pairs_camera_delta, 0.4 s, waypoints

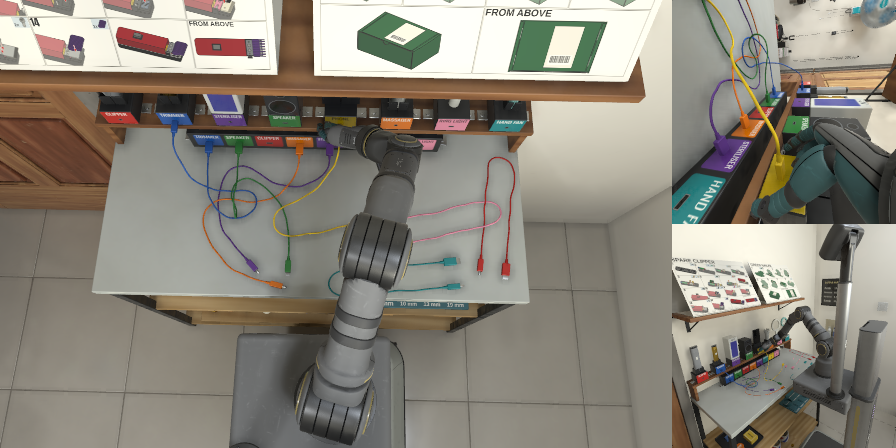R 7 -203 1123, -5 -42 91, -99 -11 -10, 49, tips 13 -2 104, 13 81 105, 5 37 62. Base. Camera 1145, 0 -29 -96

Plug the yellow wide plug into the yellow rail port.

position x=+1 y=+12 z=-19 grip=+1 thumb thumb_x=+0 thumb_y=-1 thumb_z=+0 index index_x=+0 index_y=+1 index_z=+0 middle middle_x=+0 middle_y=+0 middle_z=-1 | base forward=+0 left=+0 turn_left=+0.0
